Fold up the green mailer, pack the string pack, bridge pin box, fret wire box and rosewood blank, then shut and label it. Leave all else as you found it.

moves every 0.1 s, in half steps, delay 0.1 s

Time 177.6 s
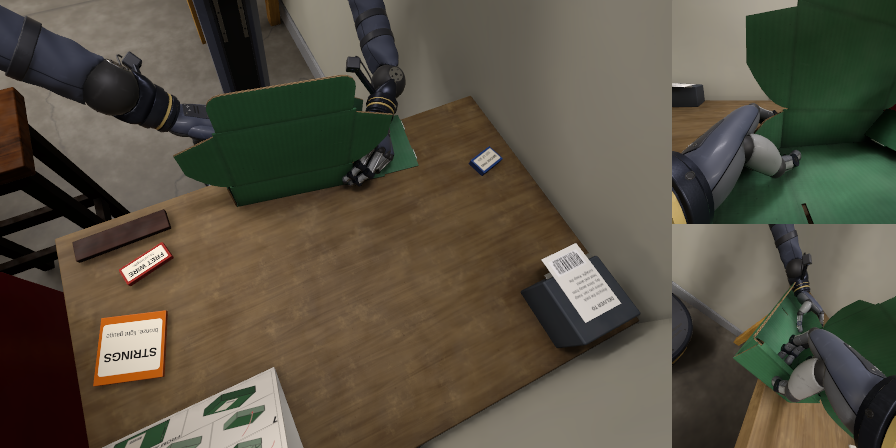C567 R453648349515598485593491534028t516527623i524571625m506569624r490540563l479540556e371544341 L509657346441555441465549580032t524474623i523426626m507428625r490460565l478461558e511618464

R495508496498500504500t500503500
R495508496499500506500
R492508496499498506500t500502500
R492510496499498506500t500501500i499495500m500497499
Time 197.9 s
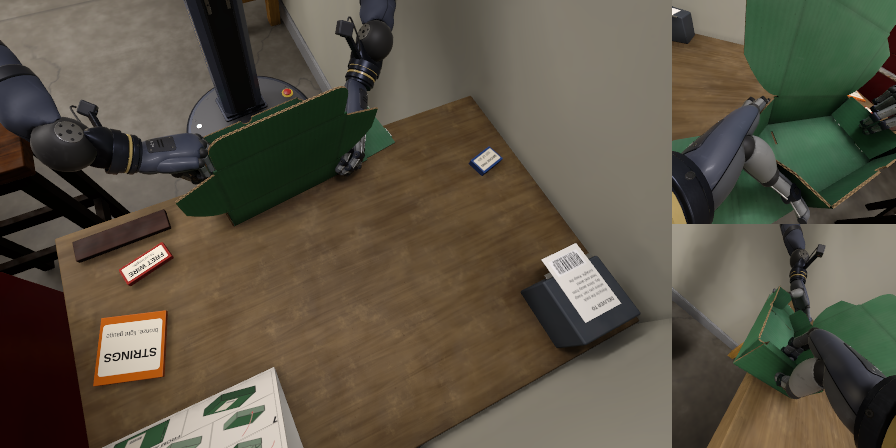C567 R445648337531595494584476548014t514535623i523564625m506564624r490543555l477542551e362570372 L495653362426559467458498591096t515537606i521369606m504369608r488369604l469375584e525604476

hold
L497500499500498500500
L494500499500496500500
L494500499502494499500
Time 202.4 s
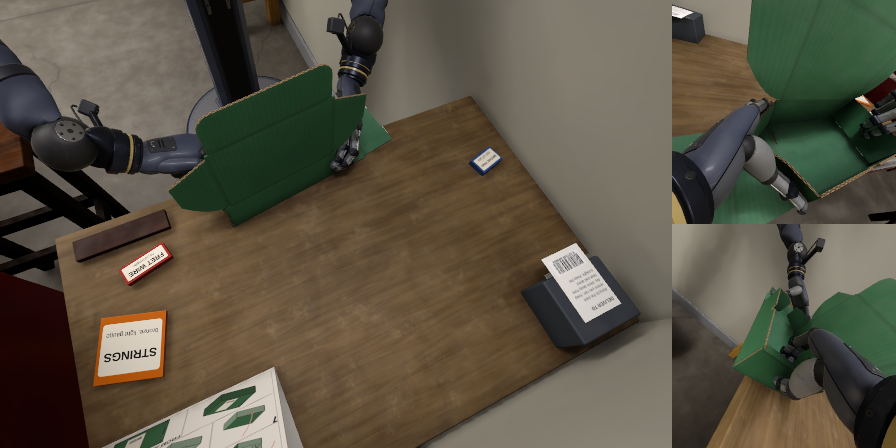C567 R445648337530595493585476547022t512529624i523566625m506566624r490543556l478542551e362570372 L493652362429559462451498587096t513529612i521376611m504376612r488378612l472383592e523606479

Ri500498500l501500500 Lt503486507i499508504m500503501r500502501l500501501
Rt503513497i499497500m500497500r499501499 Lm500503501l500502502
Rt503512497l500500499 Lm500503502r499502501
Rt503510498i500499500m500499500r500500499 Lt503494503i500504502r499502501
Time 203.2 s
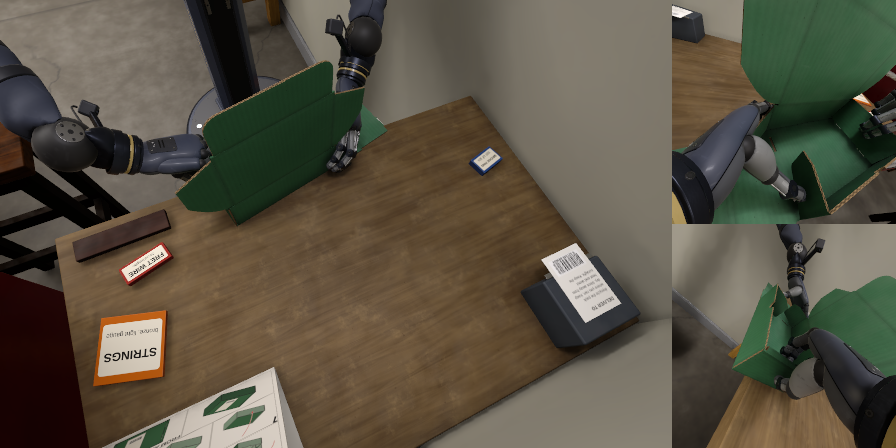C567 R445649337531595494585476547020t512531624i523566625m506566625r490543556l478542551e362570372 L492653362429559462451498587096t513520618i521382616m504380615r487381614l472385594e522607479

Rt502503499i501500500r500499504 Lt503510494
Rt502507499i500497500m500497500r500499502 Lt501505496i500499499
Rt503510498i500496499m500495499r500500499l500500499
Rr500501497l500501498 Lt501500499
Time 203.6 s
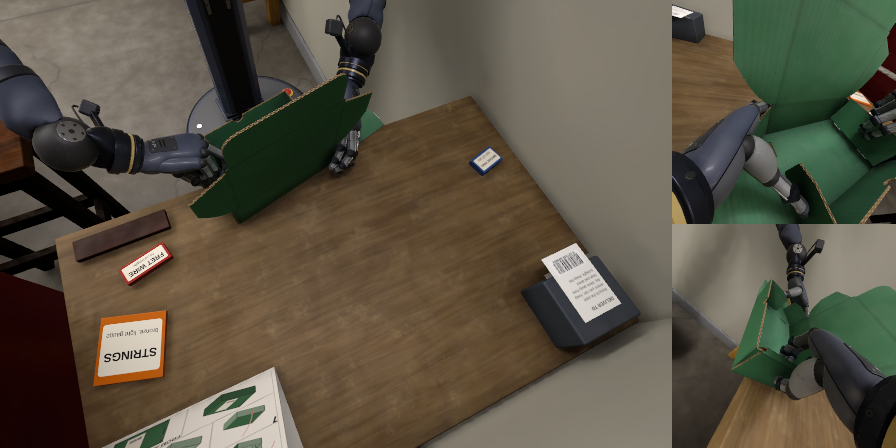C567 R446649337531595494585476548022t513530624i524567625m506568625r490542560l479541554e363570372 L492653361429559461451498587096t514533611i521378614m504377614r487376611l471381590e522607479

Rt502507498m500497499 Lt501499500
Rt501505499i500499500 Lt502498501
R500500500498500501500t501507498m499496499 Lt503497501
R499500498493498507500t503518493i499493498m499490496r500499501l501499501 Lt503497502
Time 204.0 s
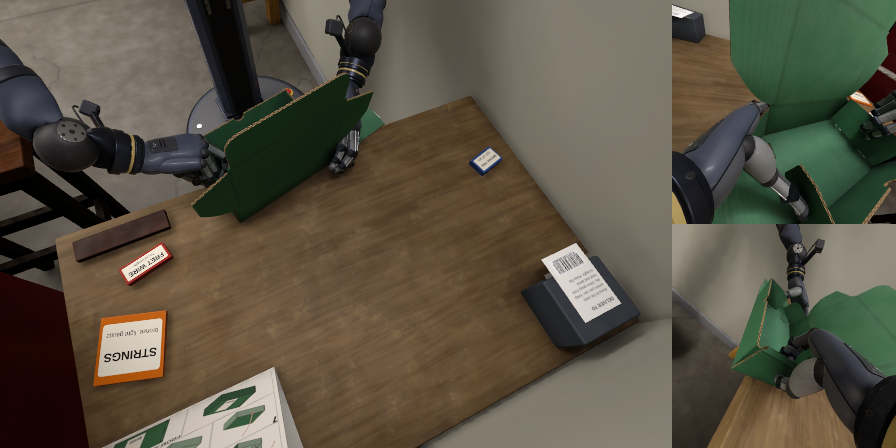C567 R446649337531595494585476548018t513532624i523564625m507566625r490542558l478541552e363570372 L492653361429559461451498587096t513534609i521378613m504377614r487376611l471381590e522607479

R498500497489498512500t505531486i498486495m499484493r500500501 Lt503497502
Rt505533484i498485495m499483492r499500499l500500499
Ri498486495m499484492 Lt502498501
R500500500m499483492r500501498 Lt502499500
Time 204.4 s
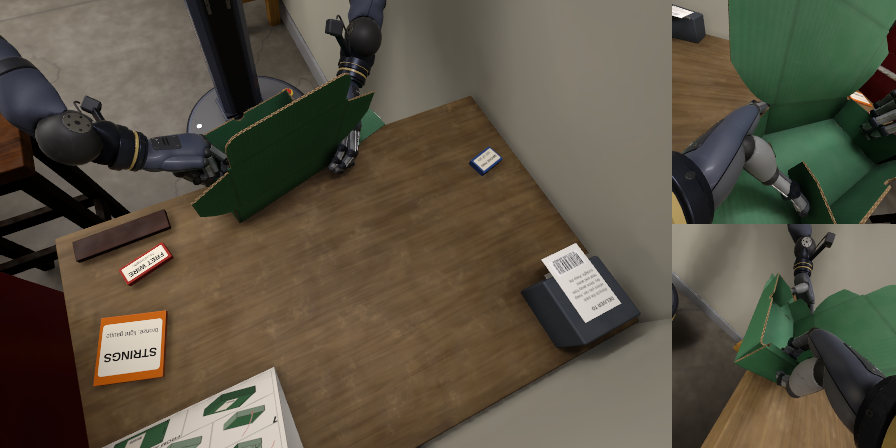C567 R445649336525596489585483550008t513539622i523561624m506563624r490542558l479541553e362568371 L492653361429559461451498587096t515531611i521378613m504377614r487376611l471381590e522607479

Ri498486495
Rr500501499 Lt501501499
R501498502497500502500l500501499
R498498501491498511500 Lt500502499
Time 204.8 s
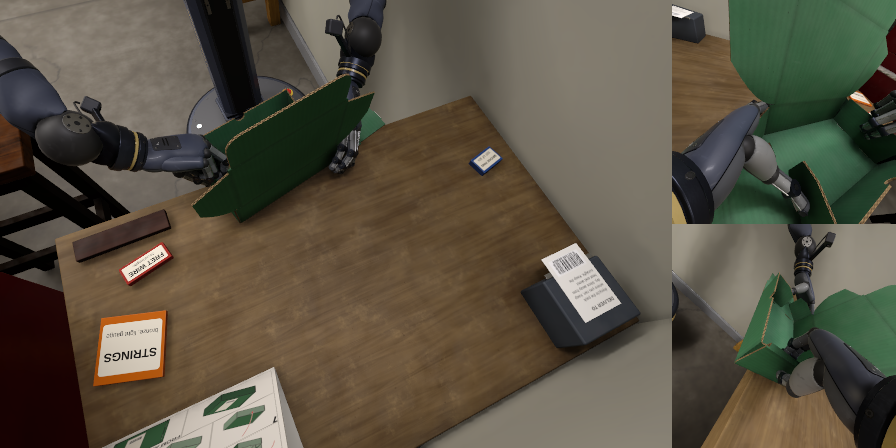C567 R445649336525596489585483550007t513539622i523560624m506563624r490543556l478541552e363568371 L492653361429559461451498587096t516531610i521377613m504377614r487376611l471381590e522607479

R497498499485496517500 Lt500502499
R497500499487498516500 Lt500503498
R499502498491498511500 Lt500502498
R499502498495500506500 Lt500502499
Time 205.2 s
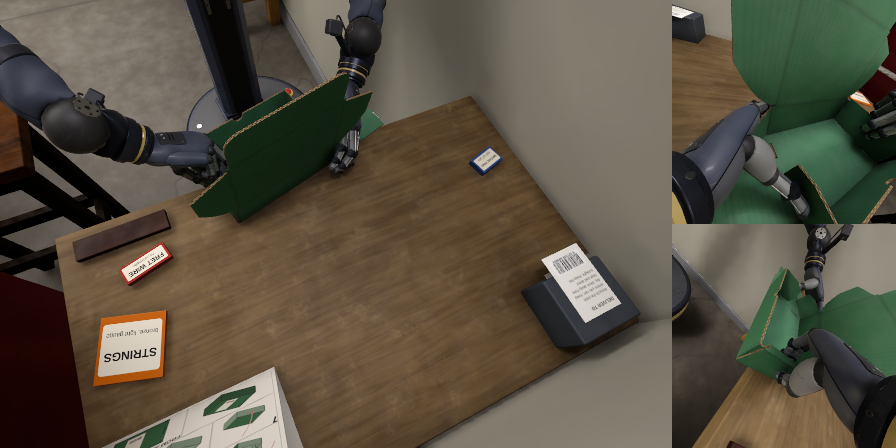C567 R444649336516597482585496552007t514539622i523559624m506561623r490543556l478542551e363564370 L492653361429559461451498587096t515534609i521377613m504377614r487376611l471381590e522607479

R500500500498500504500 Lt500501499
Rt503530485i499488495
hold
hold
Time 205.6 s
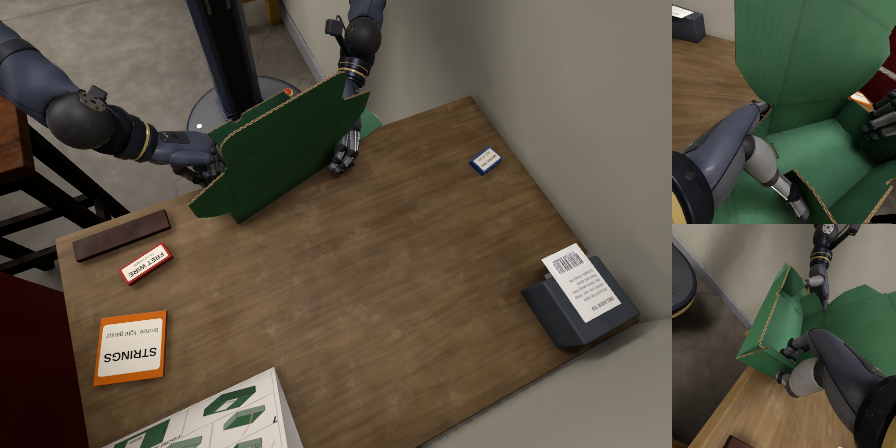C567 R444649336513597480585500553007t514538622i523559624m506561623r490543556l478542551e363563369 L492653361429559461451498587096t514536607i521377613m504377614r487376611l471381590e522607479

hold
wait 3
R498500504
R498498504
hold
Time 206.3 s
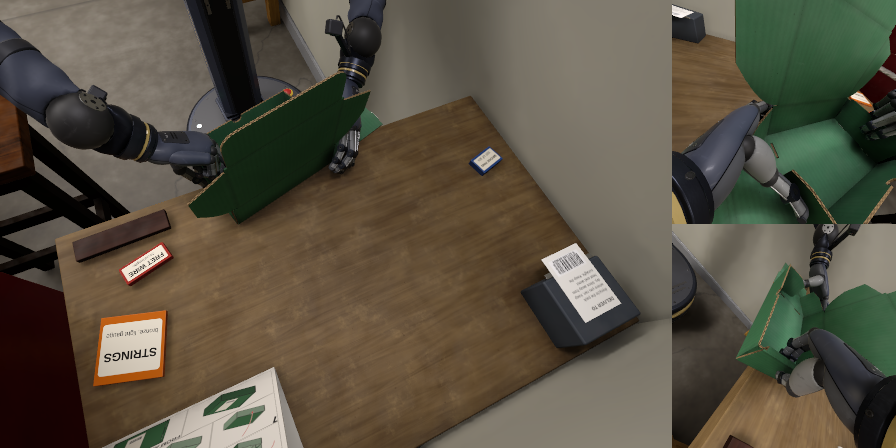C567 R444649336513597480585500553007t514538622i524559624m506561623r490543556l478542551e363563369 L492653361429559461451498587096t514536607i521377613m504377614r487376611l471381590e522607479

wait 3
Rt502530485i498489496
hold
hold
Lt500501500
hold
hold
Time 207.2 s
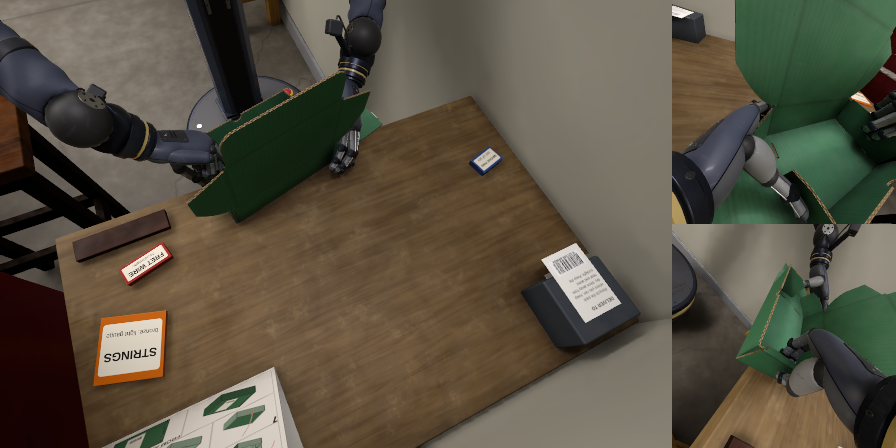C567 R444649336513597480585500552007t513538622i523559624m506561623r490543556l478542551e363562369 L492653361429559461451498587096t514536607i521377613m504377614r487376611l471381590e522607479

Lt498500500
Lt499499500
Lt501499499
Rt501529485 Lt501499499
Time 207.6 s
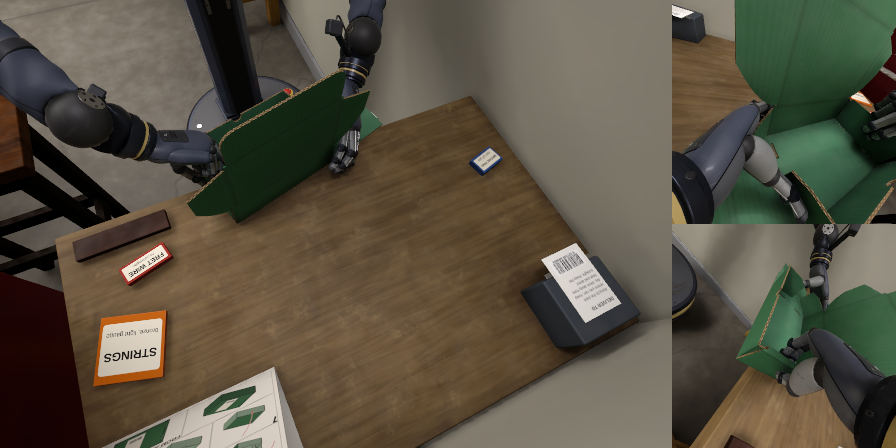C567 R444649336513597480585500552007t513538622i523559624m506561623r490543556l478542551e363562369 L492653361429559461451498587096t512536606i521377613m504377614r487376611l471381590e522607479

Lt500499499
hold
hold
Lt501501499
hold
hold
Lt502502499
hold
hold
Lt501501499
hold
Lt500501499
Rt500529484
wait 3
Lt499500499
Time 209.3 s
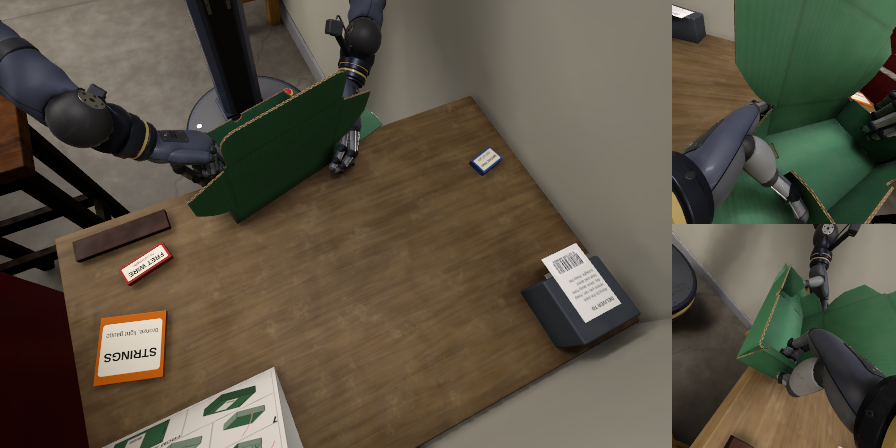C567 R444649336513597480585500552007t512539622i523559624m506561623r490543556l478542551e363563369 L492653361429559461451498587096t513537605i521377613m504377614r487376611l471381590e522607479

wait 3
Lt501501499
hold
Lt502502499
hold
hold
Lt501501499
hold
hold
Rt500529485i499490496
hold
Lt500501499
hold
Lt500502498i500498498m500497498r500498498l500498498
L497500507t501508493i500493494m500493494r500493493l499494493
L494500516m500493494
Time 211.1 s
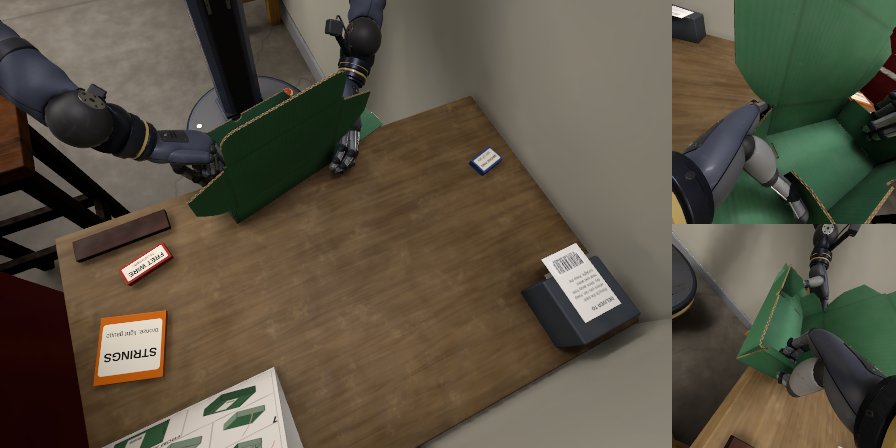C567 R444649336513597480585500552007t512539622i524559624m506561623r490543556l478542551e363563369 L492653361429559461451498587096t514537605i521377612m504376613r487375610l471379589e522607479

L494500519500498500500
L493498517499496498500t500502499
L491500516499496498500t500500501
L492500513500496500500t500499501
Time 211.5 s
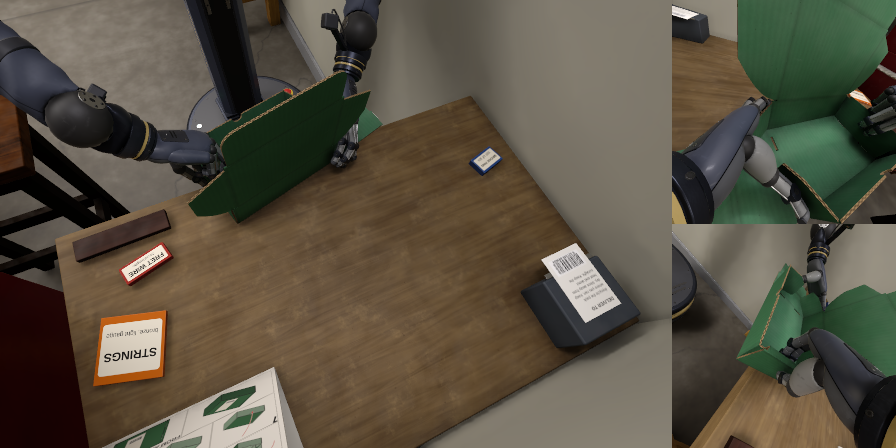C567 R444649336513597480585500552007t512539622i524559624m506561623r490543556l478542551e363563369 L491653365430559460449499586096t515537605i521371607m504370608r487369604l469375583e520609483

L492498510500494500500
L492500510498492501500
L490500507498492501500
L492500503499494498500
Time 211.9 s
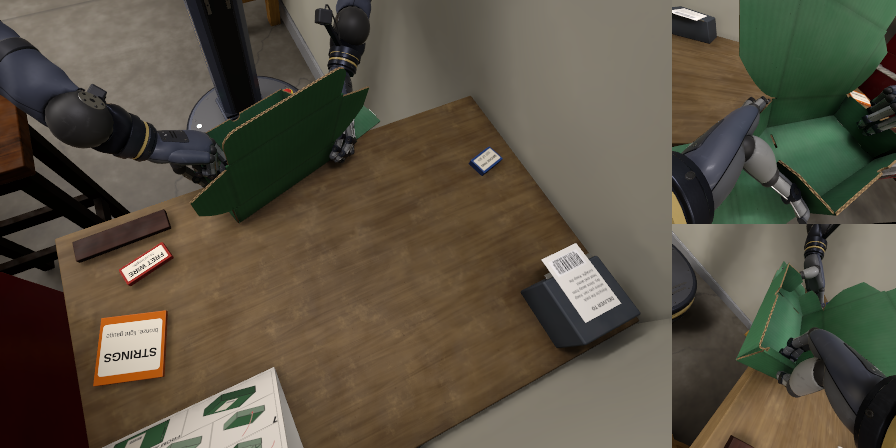C567 R444649336513597480585500552007t512539622i524559623m506561623r490543556l478542551e363563369 L489653367432559456445499583096t515537605i521370607m504370608r487369604l469375583e515612488

L494500502500494500500t500500501
Ri498491497m500484491 L493500500500494500500i501500500
L494500499500494500500
L493500500500494500500t501499500
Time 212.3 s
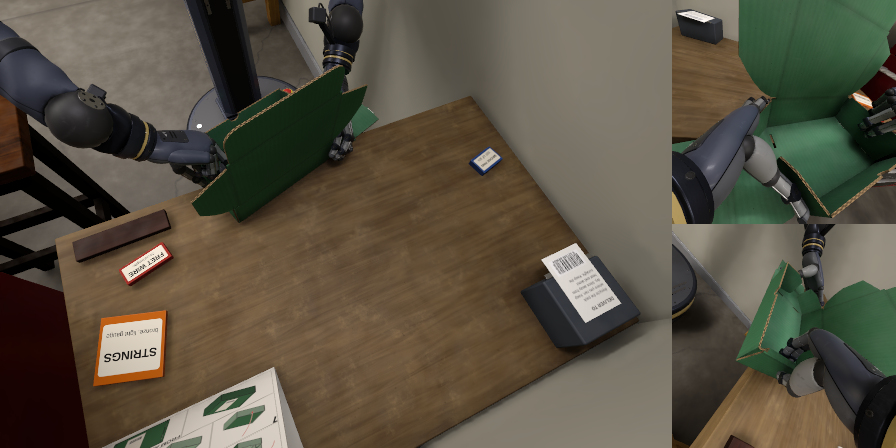C567 R444649336513597480585500552006t512539622i523559623m507561623r490543556l478542551e363563369 L488653367434559453441499581096t514537606i521370607m504370608r487369604l469375583e509614490

Lt501499500
R501500502 L497500499500498500500
Lt502499501
hold
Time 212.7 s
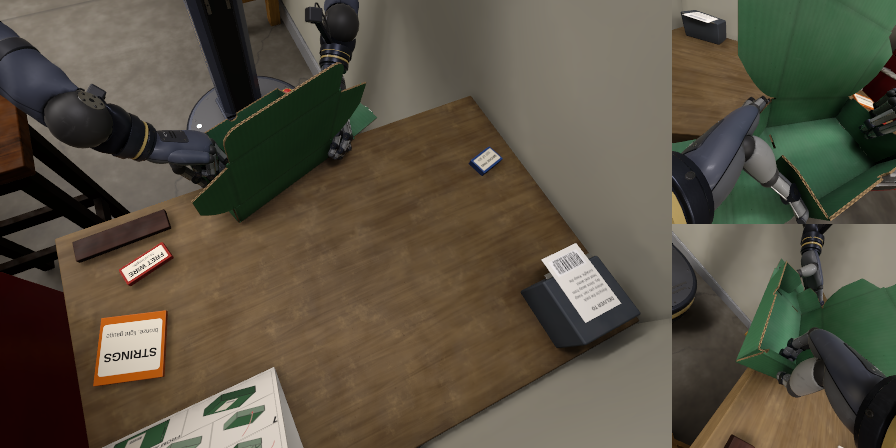C567 R444649336513597479585500552006t511538622i523559624m508561623r490543556l478542551e363563369 L488653368436559451439499580096t514537605i521370607m504370608r487369604l469375583e506615490

hold
R501500497500502500500 L500500493t503499501i500501501
R499500488500506500500 L502500482500502500500
R499500484500508500500 L503500476500504500500
R499500481500510500500 L506500474500504500500
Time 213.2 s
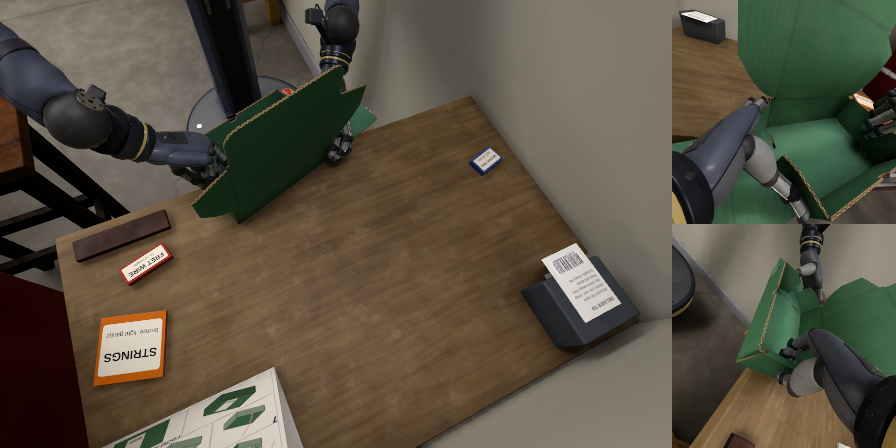C567 R443649335512597479586500550006t511539622i523558623m508561623r490543556l478542551e363563369 L488653366435559452440499580096t515537606i521370607m504370608r487369604l469375583e507615488

R499500481498510501500 L506500474500504500500
R499500481498510501500 L505498475500504500500
R499500481500510500500 L506500477502504499500t502498502
R496500481500510500500t503529485m497484492 L506500477502504499500
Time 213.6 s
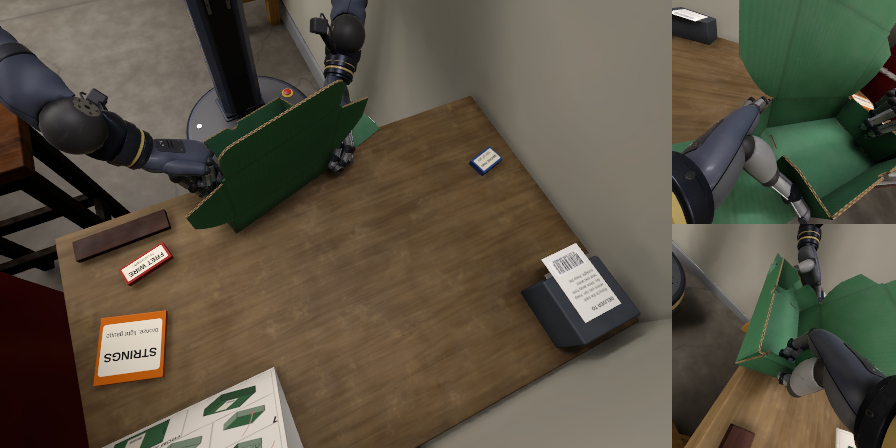C567 R443649330511597478590500544006t510539622i523558623m508561623r490543556l478542551e364563369 L489653361433559454443499582096t516537606i521371607m504370608r487369604l469375583e511612482

R496500481498510501500 L505500475500504500500
R499498481498510501500 L505500475500504500500t500499501
R499498481498510501500t506529486i499493498m499483492e508492494 L506500477500504500500
R498500480500510500500 L506500477500504500500i500500499
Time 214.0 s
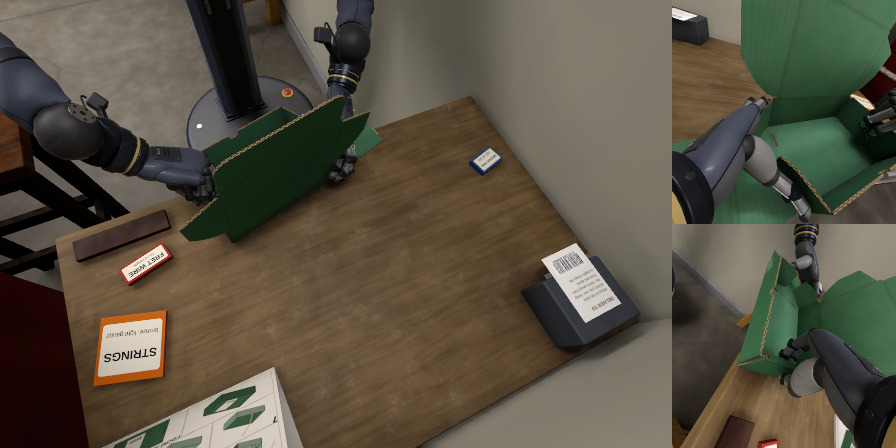C567 R443649326509597478593500537006t508539622i523557623m505562623r490543556l478542551e364563369 L490653355432559457446499584096t517535607i521371607m504370608r487369604l469375583e515609475

R497500485500508500500 L506500484500504500500t499501499
Rt509529485
R499500498 L500500500i500499500
hold
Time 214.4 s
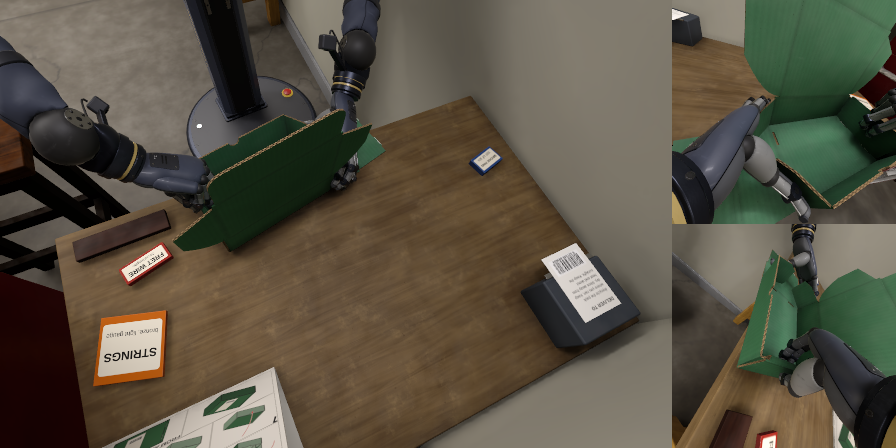C567 R442649323509597478594499533006t507539622i523557623m505562623r490543556l478542551e365563369 L491653352431559459448499586096t516536607i521370606m504370608r487369604l469375583e517606470

hold
hold
Li499501501
Rt510529485m501482491 L498500501
Li500502501
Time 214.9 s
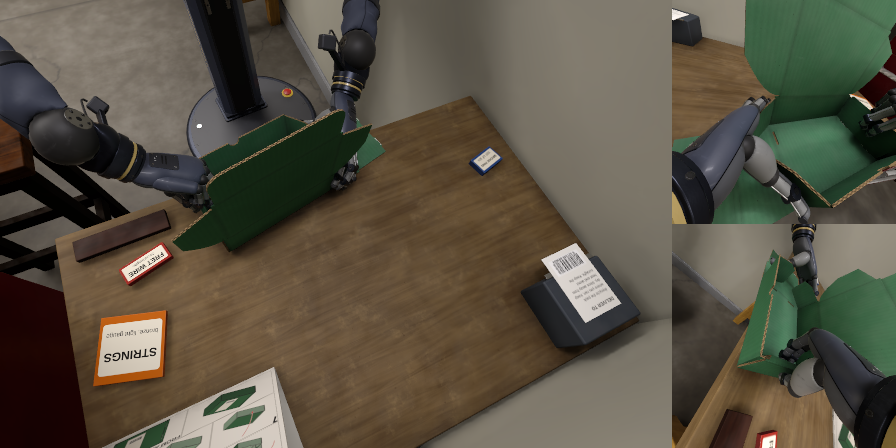C567 R442649323509597477594499533006t508539622i523557624m505562623r490543556l478542551e365563369 L491653352431559459448499586096t515536606i521369606m504370608r487369604l469375583e517606470

Li500502501
hold
hold
R500502500
R500506500
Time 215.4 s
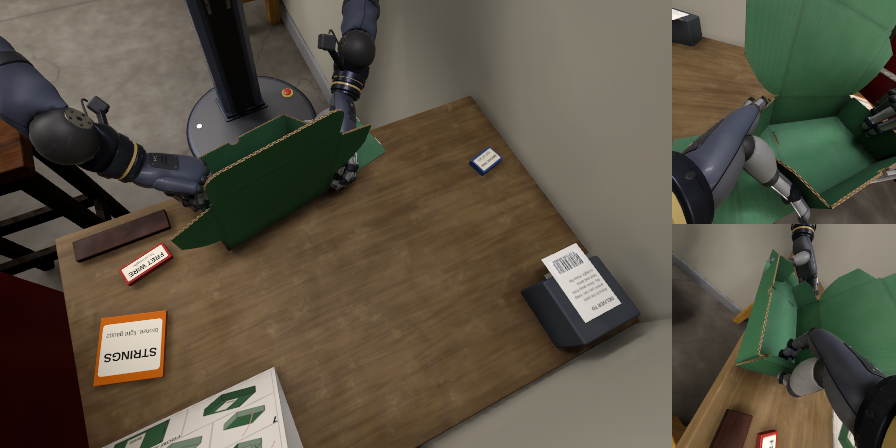C567 R442649323508597477595500533005t511539622i523558624m510561623r490543556l478542551e365563369 L490653352431559459448499586096t515536606i521370607m504370608r487369604l469375583e517606470

R500508500t508529485i499493497m495482491
R500506500
R500506500 L498498501
Rt512530485i499495498m501483491 L497498499500498500500i501501501
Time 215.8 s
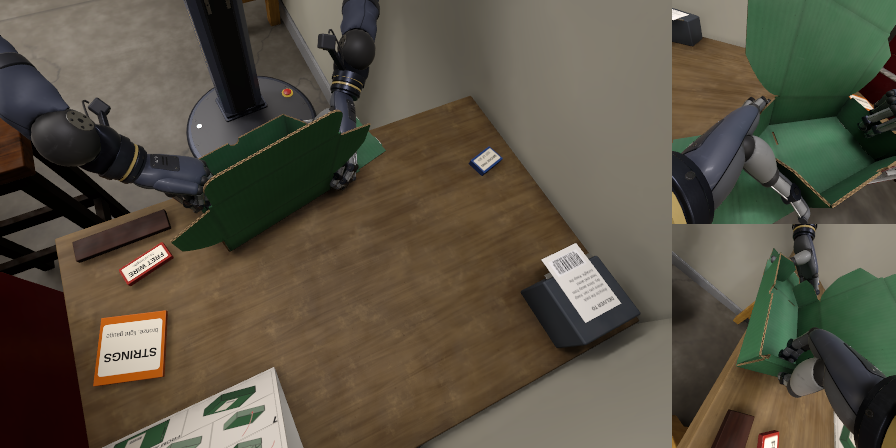C567 R442650324509597477594499533005t508539622i523556623m504562623r490543556l478542551e366563369 L490653352431559459448499585096t515536606i521370607m504370608r487369604l469375583e517606470

L494500499
L494500499
L493500500500498500500
L492500498499496498500i501503502
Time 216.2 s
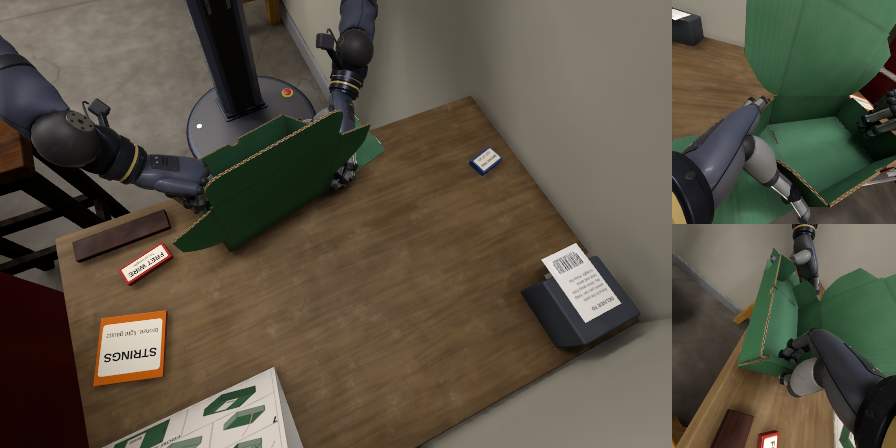C567 R442650323509597477594499533005t509539622i523556623m504562623r490543556l478542551e366564369 L490653352431559458447499585096t515536606i520369606m504370608r487369604l469375583e516607471

L490500500
L490498500500498500500i502504503
L490498500500496500500
L489500498
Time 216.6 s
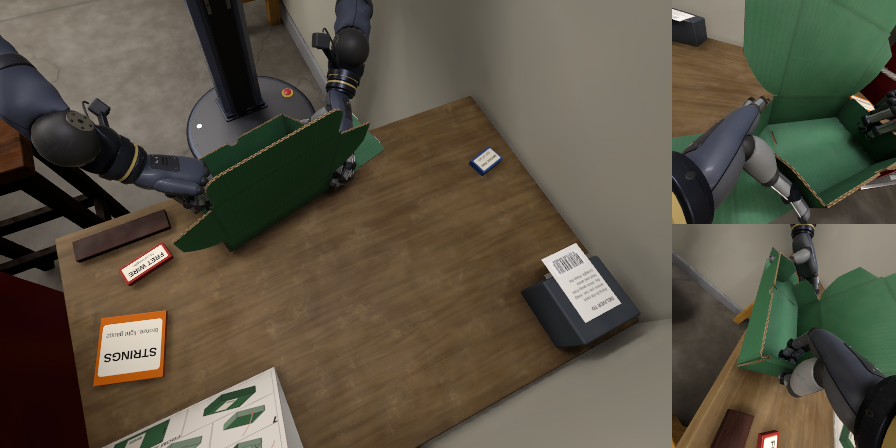C567 R442650323509597477594499533005t509539622i523556623m504562623r490543556l478542551e366564369 L489653352433559456445499583096t515536606i520369606m504370608r487369604l469375583e513609472

Rt513530484 L490500500500498500500t500500499i503504503
R503504501
hold
hold
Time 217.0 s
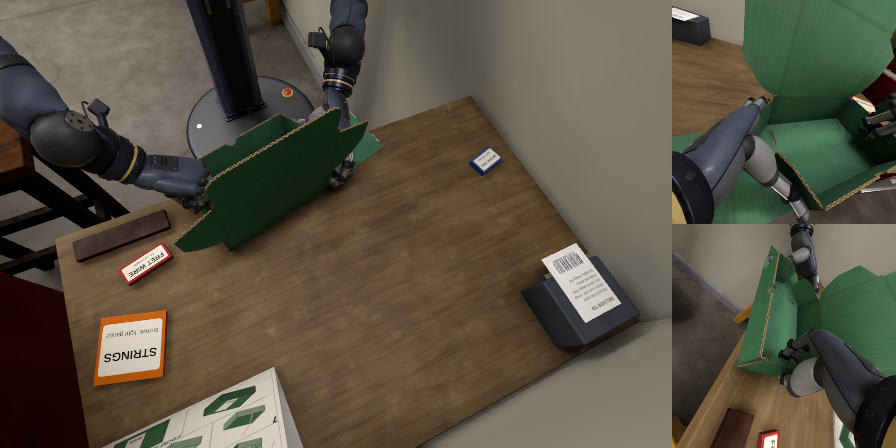C567 R442650323509597477594499533005t509539622i523556623m504562623r490543556l478542551e366564369 L488653352434559454443499582096t514537605i521369606m504370608r487369604l469375583e510610473

Lt501500501i503504504
Li503505504
R504506502t514530484m501482490 L493500497499500498500
R504508502 L493500497499498498500t501499501
L492500498500496500500
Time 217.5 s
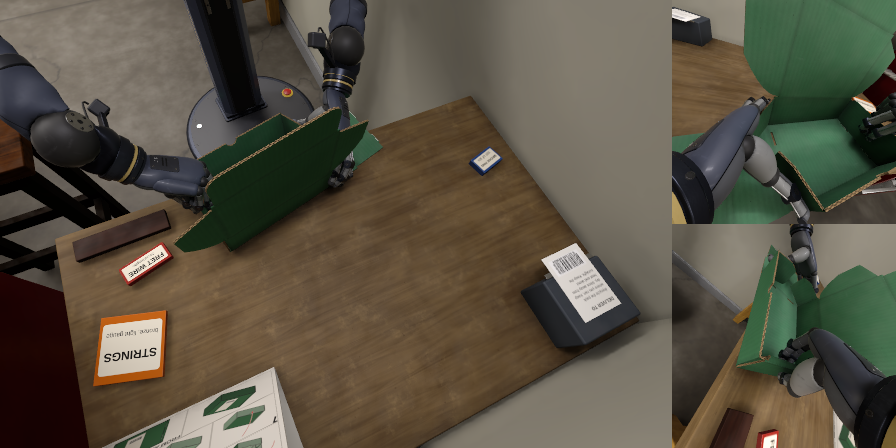C567 R442650323509597477594500533005t510539622i523556623m507561623r490543556l478542551e366564369 L488653352434559454442499581096t515537606i521370607m504370608r487369604l469375583e510610473

R502510506
Rm496482490 L491498497499498498500t502499501
L492500496499496498500
R503510505 Lt503499501i501504502
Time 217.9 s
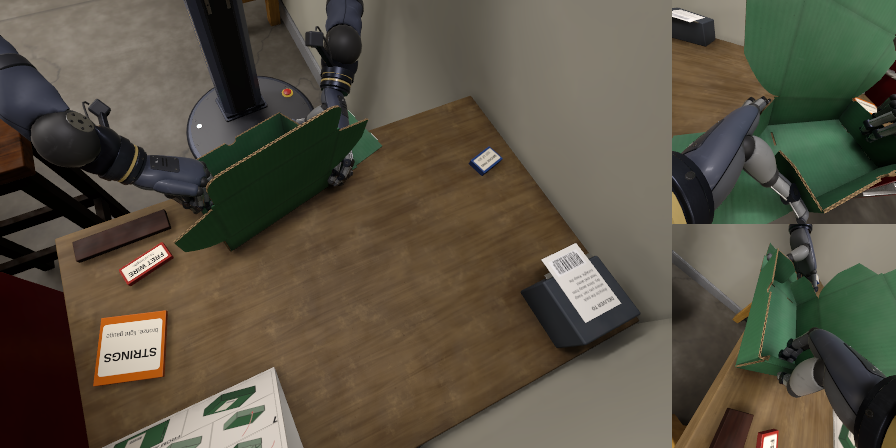C567 R442650323508597477595500533005t510539622i523556623m504562623r490543556l478542551e366564369 L488653353435559452440499580096t514537606i522370607m504370608r487369604l469375583e507611474

Rt515531484i499497499m503483492 Li501504502
hold
Lt504499502
hold
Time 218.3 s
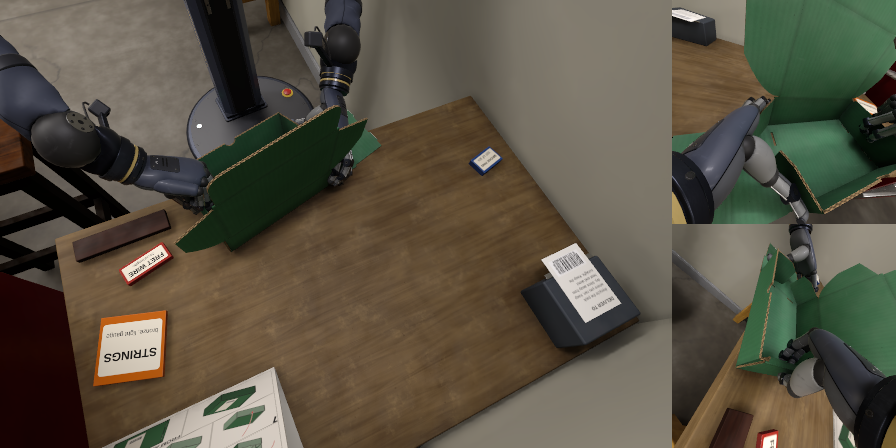C567 R442650323509597476594500533005t510538622i522555623m504562623r490543556l478542551e366564369 L488653353435559452440499580096t514537605i521371607m504370608r487369604l469375583e506612474

Rm501484492 Lt504498502i501503502
R503508508t513524489i500501500m501487494 Lt504498502
R503506508t513518493i501504501m501490496
R505502507t512515495i501505502m501492497 Lt505498502i501502502
R504500509t511512496i501505501m500493497
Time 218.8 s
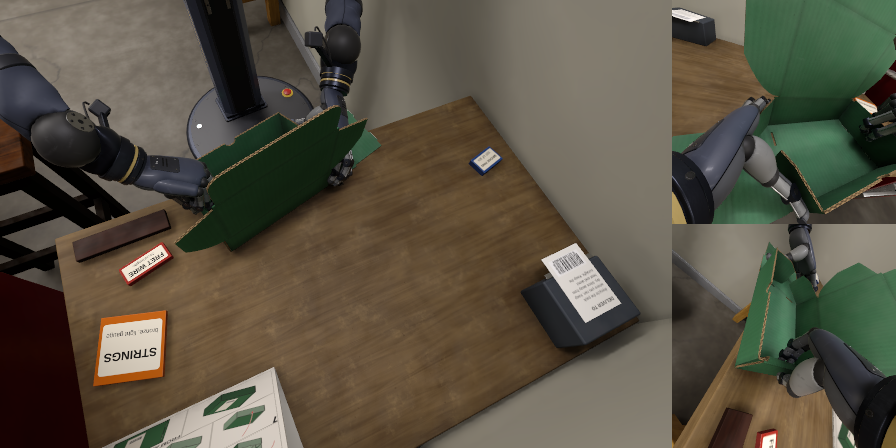C567 R442650322508597476595500532007t512538622i523558623m506562623r490543556l478542551e366564369 L488653353435559452440499580096t514537606i521371607m504370608r487369604l469375583e506612474

Rt510510497i500499499m500495498
Rt509510497i499498499 L495498496
R505502507t509510497i499499500m500496499
Rt508509497m500497499 Li500502501
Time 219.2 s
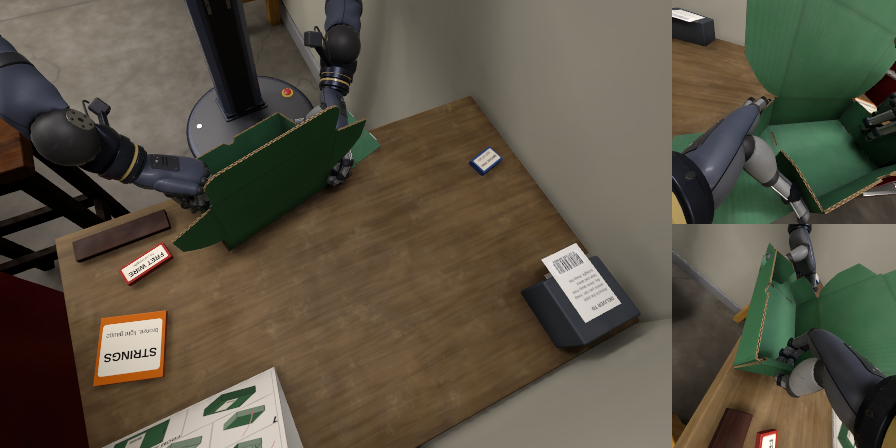C567 R442650323508597476595500532010t513535623i523559623m506561623r490543556l478542551e366563369 L488653353435559452440499580096t515537606i522371608m504370608r487369604l469375583e507612474

Rt507509497 Lt504496504m500502502r500502502l501502502
Rm499498499 Lt501496503m500501500r500506506l502505506
Rt507509498m499498500 Lt501493506i499504503m500502501
Ri501501500 Lt501489508i499506504m500503501
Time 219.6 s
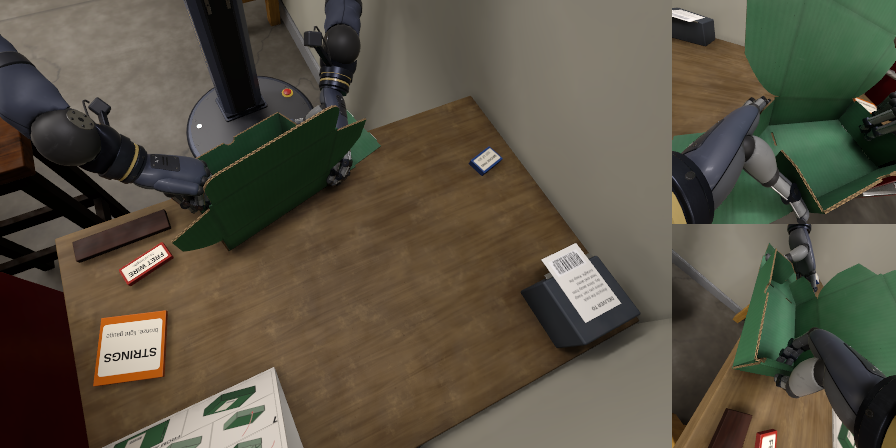C567 R442649323508597476595500532012t514534623i522560624m506561623r490543556l478542551e366563369 L487653353435559452440499580096t514537606i521371607m504371609r487373608l470378587e506612474

Rt506509498m500498500
Lr500501500
Lt503488509i500507504m500502501r500501500
Lt503488508
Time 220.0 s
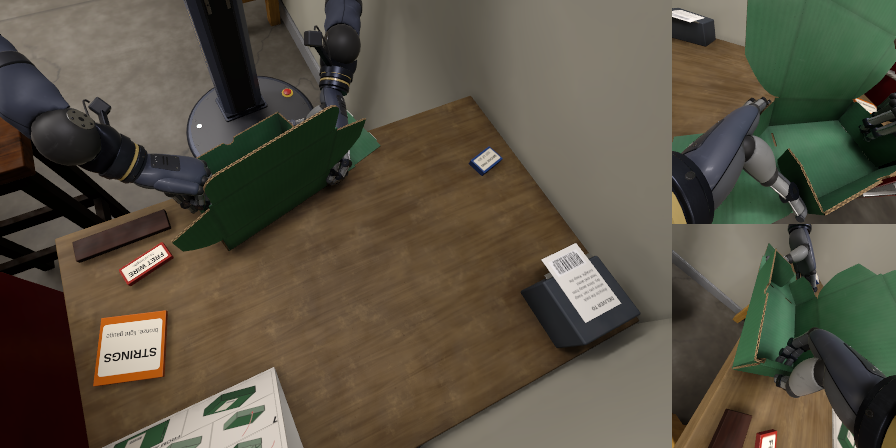C567 R442649323508597476595500532013t514533624i523561624m506561624r490543556l478542551e366563369 L488652353435559452440499580096t512534608i520373609m504374610r487376610l471380589e506612474

Lt503487508i500507504m500503501r500501501l500501501
Lt503488507i500507504m500503502r500502502l501502502
Rm500499499 Lt503491505
Lt503494504i501505503
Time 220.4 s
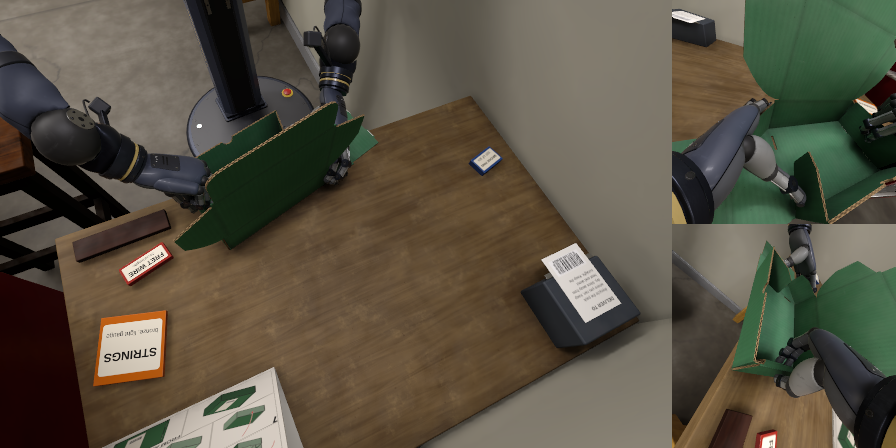C567 R442649323508597477595500532013t514533624i523561624m506562624r490543556l478542551e366563369 L488652352436559452440499580096t513522616i520379612m504377612r487377611l471381590e506612474

Rt505510497m500499500 Lt502495503i501504503m500501501r500502501l500501501
Rt505509497 Lm500501501l500501501
Li501503502m500502502r500502502l500502502
Rm500497499 Li501502502m500502502r500503503l500503503
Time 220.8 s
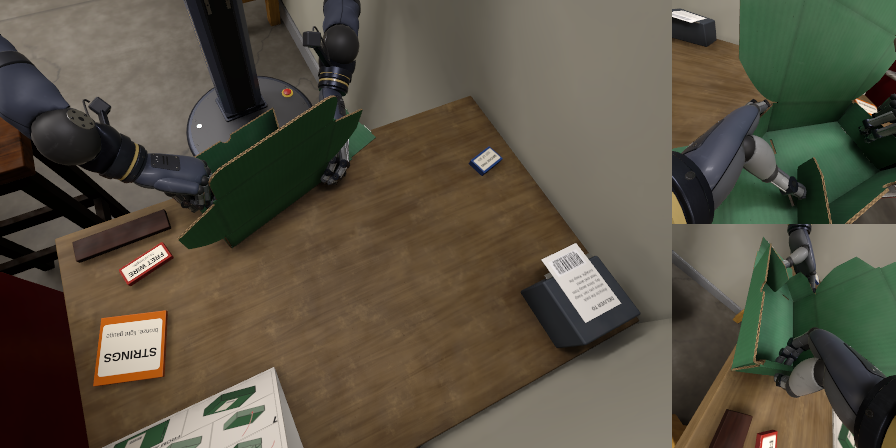C567 R442649323508597477595500533012t514535624i523561624m506563624r490543556l478542551e366563369 L487652352436559452439499580096t514517619i520382615m504378613r487379613l471382592e505612474

Rt504508498 Lt502502499i501501501m500502502r500504503l500504503
Lt501505498i500500501l500503503
Lt501506498m500501502r500503502l500502502
Lt501505498i500499501l500502502
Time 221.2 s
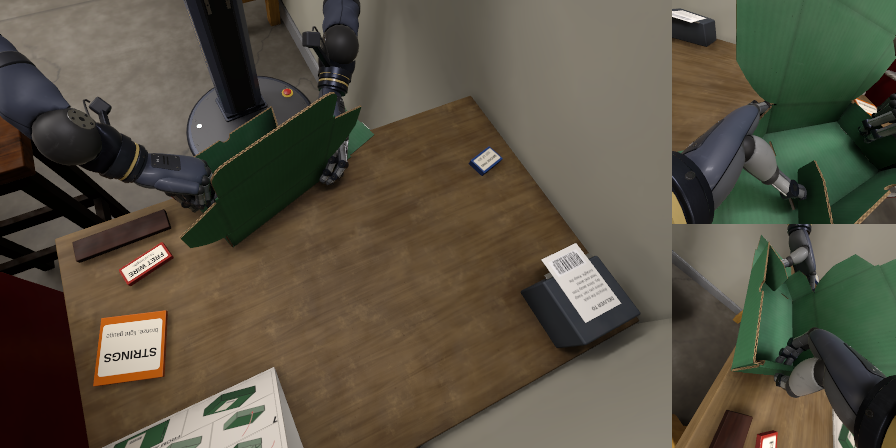C567 R443649323508597477595500533012t514535624i523561624m507563624r490543556l478542551e366563369 L487653352436559452439499580096t514519618i521383616m504380615r487383616l471386595e505612474

Lt501507496i500495497m500497498r500492494l500494494
Lt501506496
Lt501506496i500497498m500498499r500495496l500496496
Lt502505497i500497498m500498499r500498498l499497497
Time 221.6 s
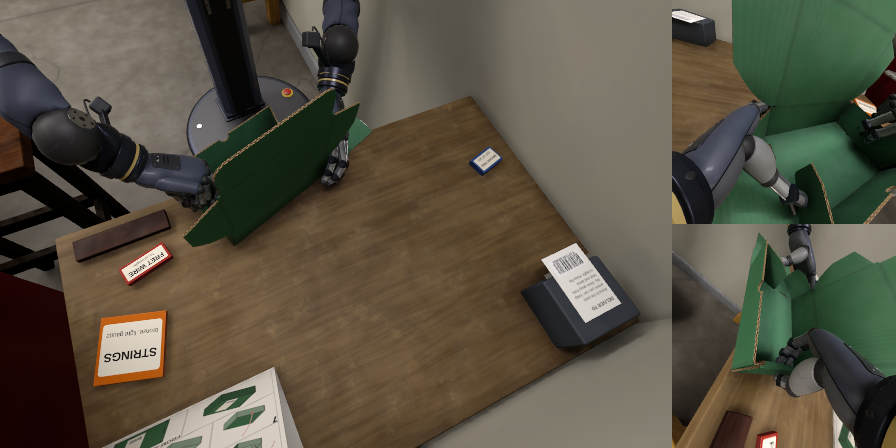C567 R443649323508597477595500533012t514535623i523561624m507563624r490543556l478542551e366563369 L487653352436559452439499580096t514525615i521379614m504378614r487377611l472383592e505612474

Lt502505497l499497497
Lt502503498l499497497
Lt502503498l499497497
Rt504515495i499496499m499492497r500500501l501499501 L505500504
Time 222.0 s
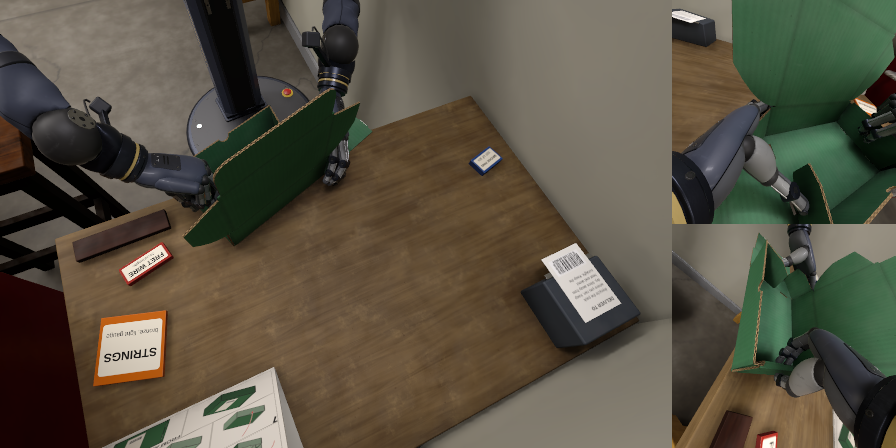C567 R443649323508597477595500533012t514535623i523561624m507563624r490543556l478542551e366563369 L487653352436559452439499580096t515531612i521376612m504376614r487376610l471382591e505612474

Rt505527488i498490497m499487495r500499501 L515498511i501500500
Rt506533483i498487495m499483492 L515500511
Rm499482491
Rt506530484i499489495m498480491r500501499 L501500502
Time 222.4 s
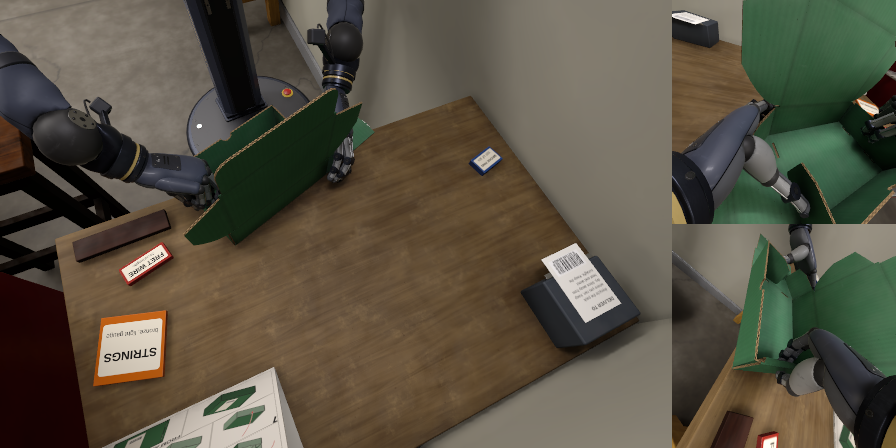C567 R443650324508597477594500533005t514540622i523556623m507563624r490542557l478541552e366563369 L489652354436559451439499580096t515532610i521376612m504376614r487376610l471380589e507612476

Rl500501499
Lt500499501
R500500500500500500500i498491497 L500500500
hold
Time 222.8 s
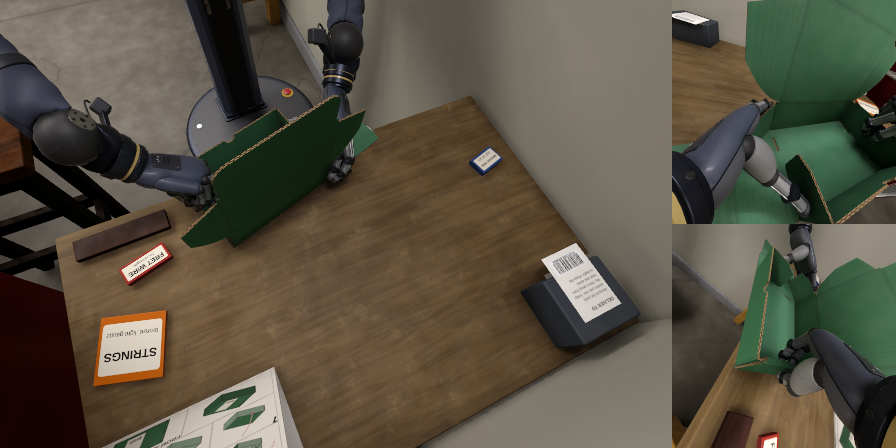C567 R443650324508597477594500533004t511539622i523555622m503563624r490543556l478542551e366563369 L489652354436559452439499580096t515532611i522376612m504376614r487376610l471380589e507612476

R502500499 L513500508t500498501
R502502496 L527500518t500498501
R502502496 L530500523
L528498522
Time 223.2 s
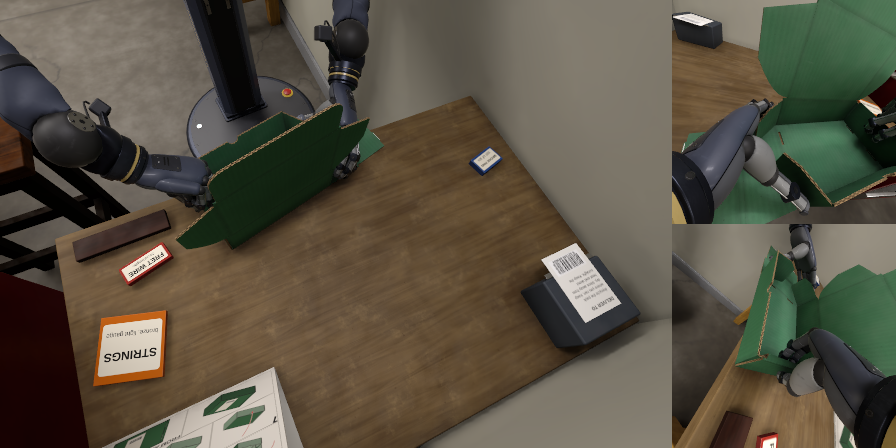C567 R443650323509597478594499534004t512539622i523555623m502562624r490543556l478542551e366564369 L493652356436559451439499579096t515530612i522376612m504376614r487376610l471380589e510612478

R500502500498502501500 L528498522
R499502498i498489495m503482490 L525498522
R499502498500502500500 L525498522
L521498520
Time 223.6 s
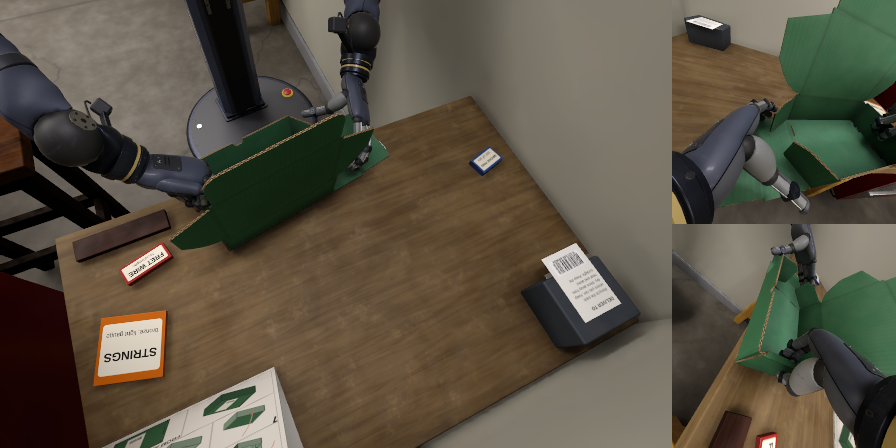C567 R443650323508597477594500533004t513540622i523556623m505561624r490543556l478542551e366563369 L499652361436559451439499579096t515530612i522376612m504376614r487376610l471380589e515611483

L514498513
Rt506530484m499484492
hold
hold
hold
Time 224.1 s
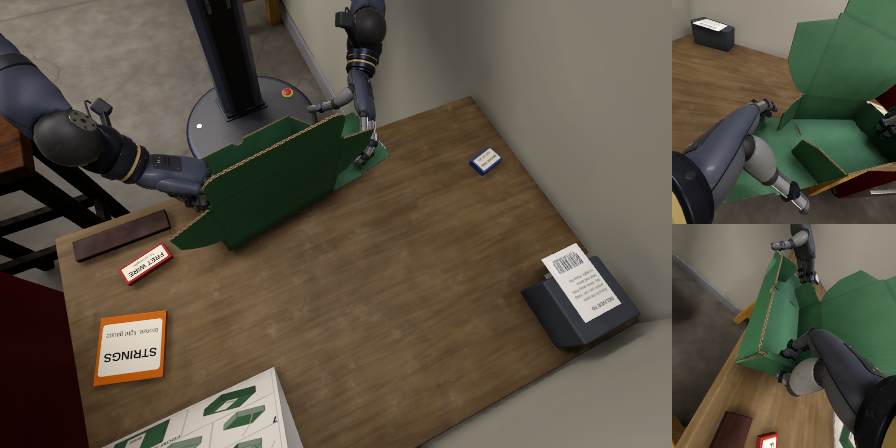C567 R443650323508597477595500532003t512540622i522556623m508560623r490543556l478542551e366564369 L501651364436559451439499579096t515530612i522376612m504376614r487376610l471380589e517610486

L502500499t500499501i500502502m500500501
Lt501495505i501507506m501504504r500515505l501504504
Lt501489508i502511509m502510508r500556502l502529516
Lt500486508i502513508m502515509r502579473l506567506
Lt502488506i501513507m502514508r502564454l508575474
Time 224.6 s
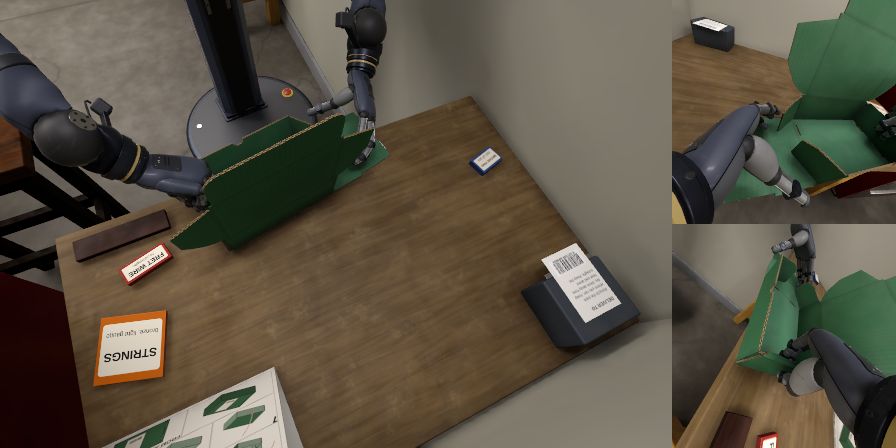C567 R443650323508597477595500532003t512540622i522556623m508560623r490543556l478542551e366564369 L501651364436559451439499579096t516523618i523383619m505382619r487412616l472397602e517610485

Lr502528458l506550455
Lt500496502i500504502r501506478l503515463
Lt498498501r501501493l500501485
Lr501501497
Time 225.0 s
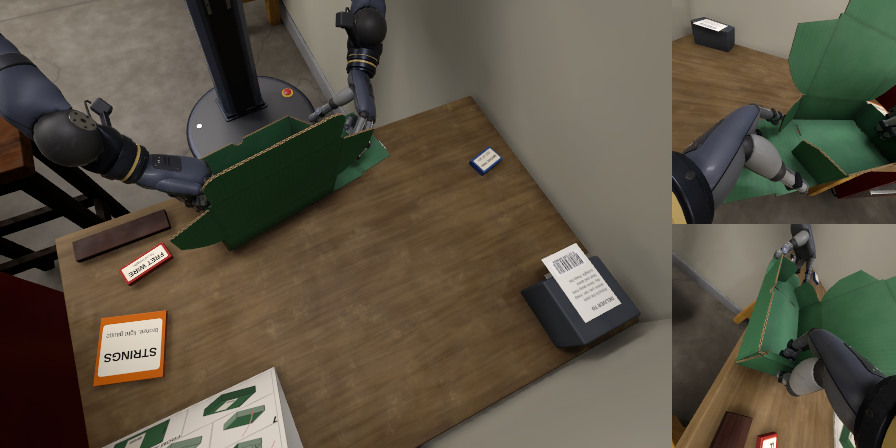C567 R443650323508597477595500532003t512540622i522556623m508560623r490543556l478542551e366564369 L501651364436559451439499579096t517513623i524394624m507394625r490459569l479461562e517610485

Lt499497501i500503501m500502500r500500498l500500499
L516498489498502497500t499491501i500510501m500510500r500500499
L535496476493502493500
L542496469492502491500i500505500m500504500
